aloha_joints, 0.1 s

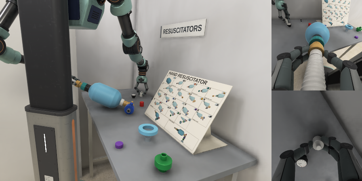R joints 36 5 34 4 -70 86, 573 -286 27, 1 0 -100, 0 -100 0, 17, tips 0 -16 143, 12 18 146, -12 18 146. L joints -40 11 114 75 -73 -2, 211 74 152, 10 -88 -46, -98 -17 11, 32, tips 0 24 144, 12 -25 146, -12 -24 146. Torso joints 937. Base. Camera -732 -514 396, 95 20 -25, 22 -98 4
[-0.697, 0.198, 1.996, 1.302, -1.270, -0.040, 0.25, 0.000, 0.024, 0.144, 0.012, -0.025, 0.146, -0.012, -0.024, 0.146, 0.632, 0.082, 0.595, 0.076, -1.222, 1.494, 0.13, 0.000, -0.016, 0.143, 0.012, 0.018, 0.146, -0.012, 0.018, 0.146, 0.937, 0.000, 0.000, 0.000]

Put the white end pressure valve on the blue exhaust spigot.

[-0.698, 0.199, 1.997, 1.302, -1.270, -0.042, 0.13, 0.000, -0.014, 0.124, 0.012, 0.008, 0.132, -0.012, 0.007, 0.132, 0.615, 0.083, 0.651, 0.076, -1.261, 1.497, 0.01, 0.000, 0.018, 0.121, 0.012, -0.014, 0.130, -0.012, -0.014, 0.130, 0.937, 0.000, 0.000, 0.000]
